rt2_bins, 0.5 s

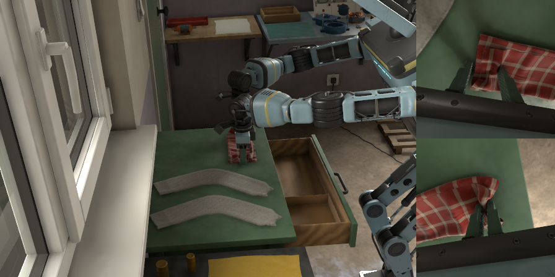R 633 -185 120, 1 8 -100, -15 -99 -8, 8. L 643 14 120, -1 -6 -100, -4 -100 6, 45. Base. Camera 765 1548 1058, 0 -87 -49, -100 3 -6

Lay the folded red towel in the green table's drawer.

0 128 128 128 128 128 128 237 128 126 128 131 128 126 196 128 128 128
